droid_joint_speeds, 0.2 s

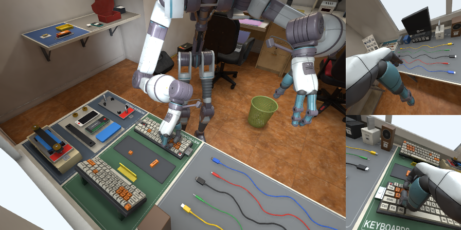R joints 32 24 -21 115 -5 -97 74, 666 -238 33, 16 13 -98, 66 -75 1, 0, tips 24 43 133, 27 72 135, 9 56 81. L joints 85 45 -57 113 48 -90 55, 730 161 291, 0 0 -100, -100 0 0, 119, tips 21 14 152, 30 -130 154, 6 -130 154. Torso joints 509. Base. Camera 1177 -274 722, -71 5 -70, 8 100 -1

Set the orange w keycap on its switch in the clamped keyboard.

[-0.02, 0.00, 0.01, 0.00, 0.00, 0.02, 0.00, 1.00, 0.000, 0.000, 0.000, 0.000, 0.000, 0.000, 0.000, 0.000, 0.000, 0.00, 0.00, 0.00, 0.01, 0.00, -0.01, 0.01, 0.00, 0.000, 0.000, 0.000, 0.000, 0.000, 0.000, 0.000, 0.000, 0.000, 0.000, 0.000, 0.000, 0.00]
